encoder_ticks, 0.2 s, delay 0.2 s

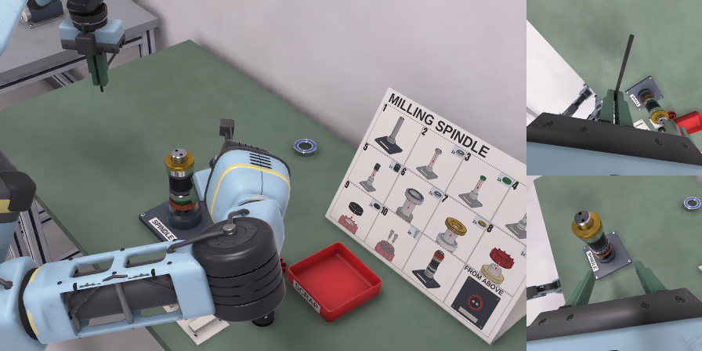R joints 136 42 -117 104 -61 36 -30, 546 -92 160, 17 62 -76, 97 -26 1, 71. L joints 147 43 -103 102 111 -92 98, 496 216 272, 1 0 -100, 66 -75 1, 4. Torso joints 385. Base. Camera -7 -895 1006, 49 59 -64, 77 -64 1
3600,2522,719,3226,1356,2452,1711,71,3722,2536,874,3203,3314,999,3159,4,385,0,0,2048

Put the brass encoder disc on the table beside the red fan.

3670,2421,702,3245,1352,2413,1837,71,3720,2536,873,3202,3313,1000,3158,0,386,0,0,2048
